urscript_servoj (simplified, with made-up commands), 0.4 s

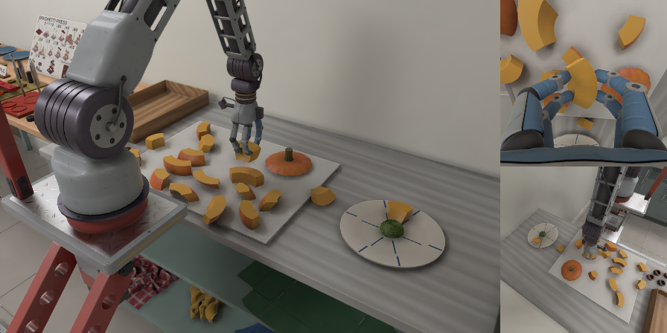R joints -1 44 113 1 23 -7, 700 13 129, 0 0 -100, 99 13 0, 32, tips 18 -26 146, 18 22 145, -18 23 145, -18 -25 146. Torso joints 552. Base. Camera -193 -627 751, 69 49 -54, 57 -82 -2
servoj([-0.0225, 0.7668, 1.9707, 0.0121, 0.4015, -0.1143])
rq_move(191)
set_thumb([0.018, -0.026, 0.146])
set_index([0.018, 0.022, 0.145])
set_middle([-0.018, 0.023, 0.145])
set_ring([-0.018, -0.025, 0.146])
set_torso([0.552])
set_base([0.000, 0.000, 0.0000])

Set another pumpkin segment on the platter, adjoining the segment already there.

servoj([0.1841, 0.7692, 1.9105, 0.0066, 0.4664, -0.5524])
rq_move(221)
set_thumb([0.018, -0.013, 0.142])
set_index([0.018, 0.009, 0.140])
set_middle([-0.018, 0.006, 0.140])
set_ring([-0.018, -0.007, 0.140])
